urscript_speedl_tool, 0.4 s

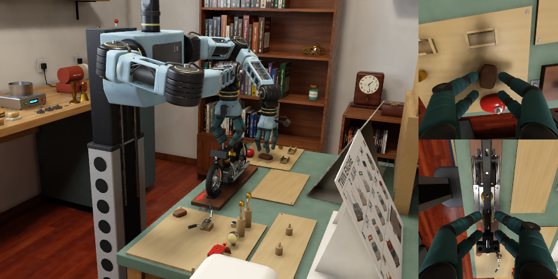R 71 401 1308, 2 100 -2, 91 -3 -40, 20, tips 19 -18 130, 19 18 131, -19 18 130, -19 -18 131. L 240 515 1589, 0 100 0, -53 0 -85, 32, tips 19 24 131, 19 -24 131, -19 -25 131, -19 25 131. Base. Camera 1370, 1 29 96, 100 -2 0

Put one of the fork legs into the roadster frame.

speedl(in_tool([-0.139, 0.096, -0.067, -0.05, -0.13, -0.87]), a=5) # right
rq_move(202) # right
set_thumb([0.000, -0.003, 0.003]) # right
set_index([0.000, 0.003, 0.000]) # right
set_middle([0.000, 0.003, 0.002]) # right
set_ring([0.000, 0.000, 0.000]) # right
speedl(in_tool([0.000, 0.000, 0.000, 0.00, 0.00, 0.00]), a=5) # left
rq_move(180) # left
set_thumb([0.000, 0.000, 0.000]) # left
set_index([0.000, 0.000, 0.000]) # left
set_middle([0.000, 0.000, 0.000]) # left
set_ring([0.000, 0.000, 0.000]) # left
set_base([0.000, 0.000, 0.000])
